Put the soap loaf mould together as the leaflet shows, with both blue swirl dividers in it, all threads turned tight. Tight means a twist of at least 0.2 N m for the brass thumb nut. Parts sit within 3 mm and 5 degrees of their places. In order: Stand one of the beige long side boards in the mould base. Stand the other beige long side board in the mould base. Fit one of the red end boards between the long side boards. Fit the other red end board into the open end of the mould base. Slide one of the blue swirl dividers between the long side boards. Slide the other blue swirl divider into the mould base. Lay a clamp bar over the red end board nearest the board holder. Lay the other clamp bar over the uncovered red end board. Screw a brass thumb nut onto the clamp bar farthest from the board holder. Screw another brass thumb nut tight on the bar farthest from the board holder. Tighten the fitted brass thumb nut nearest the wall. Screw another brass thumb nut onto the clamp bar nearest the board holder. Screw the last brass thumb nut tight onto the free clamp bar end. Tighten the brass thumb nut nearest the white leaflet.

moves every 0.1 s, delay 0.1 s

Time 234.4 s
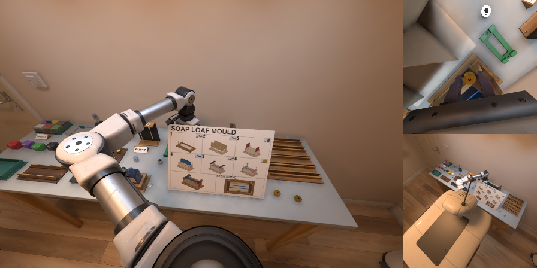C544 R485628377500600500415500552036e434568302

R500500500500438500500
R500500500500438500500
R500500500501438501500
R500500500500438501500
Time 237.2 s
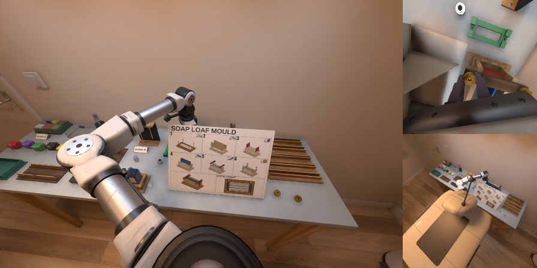C544 R485628377500600501466499594024e433570302

hold
hold
hold
hold
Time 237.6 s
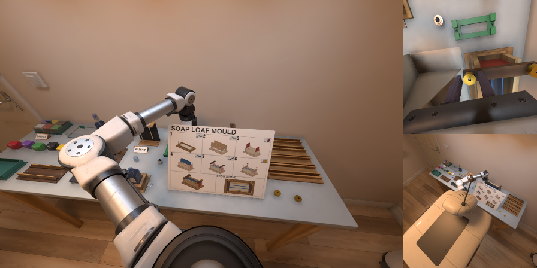C544 R485628377500600501499499600036e433571302

R500500500500475500500
R500500500500450500500
R500500500500439500500
R500500501501438500500
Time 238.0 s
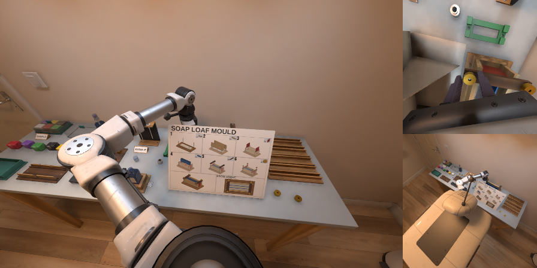C544 R485628377500600500455500590036e433570302

R500500501501438500500e499497499
R500500500500438500500
R500500500500438500500
R500500500500437501500
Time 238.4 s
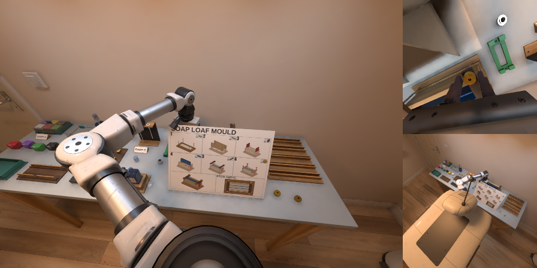C544 R485628377501600500402500522036e433568302

R500500500500437501500
R500500500501438500500
R500500500501438500500
R500499500500438500500e501493499
